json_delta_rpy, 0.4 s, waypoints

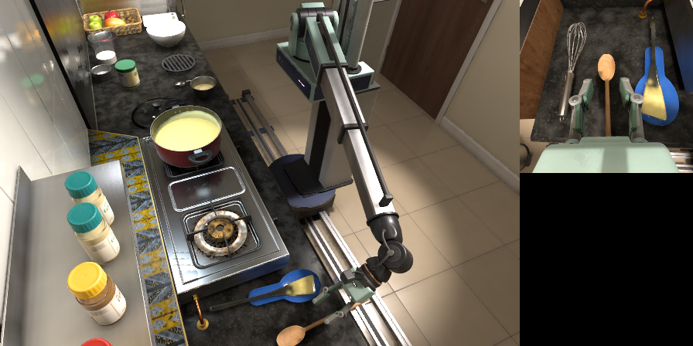R 476 940 98, 79 4 -61, 5 -100 0, 44. Base. Camera 774 1197 996, -26 -63 -73, -93 37 1

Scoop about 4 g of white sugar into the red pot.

{"arm": {"position": {"x": 2.4, "y": 0.0, "z": -13.0}, "rotation": {"roll": 0.1, "pitch": 0.0, "yaw": 0.0}, "grip": 0.41}, "base": {"forward": 0.0, "left": -0.1, "turn_left": 0.0}}
